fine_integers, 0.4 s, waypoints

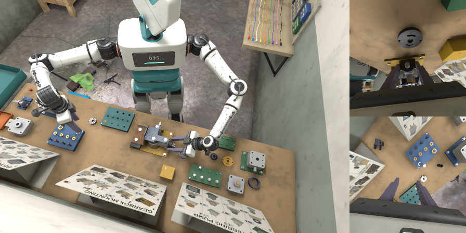R 398 -401 213, 0 0 -100, -95 -32 0, 60. L 477 62 46, -27 -72 -64, 94 -35 0, 54. Base. Camera 853 30 1090, -47 6 -88, 8 100 2
39849,-40064,21266,25483,-18348,-43,6034,47737,6216,4598,20369,14175,-9479,5382,0,0,0

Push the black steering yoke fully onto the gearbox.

42572,-41552,20602,28470,-14649,1061,3434,48800,8996,8228,20365,14163,-9502,5382,2,3,-1
